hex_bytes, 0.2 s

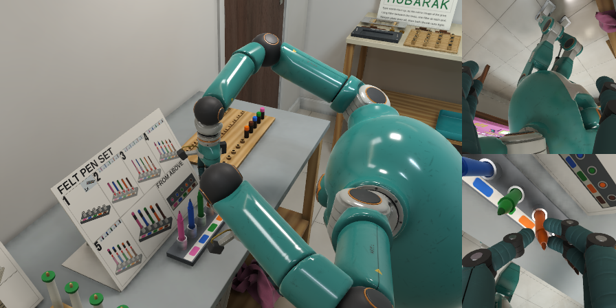R -61 765 981, -3 100 4, -33 -4 94, 11, tips 0 -14 145, 12 13 146, -12 16 146. L 74 677 630, 39 91 14, -36 1 93, 126, tips 0 75 145, 12 -74 147, -12 -74 147. Base. Camera 888, 0 56 83, 100 0 0

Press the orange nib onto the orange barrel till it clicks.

800800800800800800C348007CD80680083D7FF800827800800800800800800800000800800800800800800800800800800800800
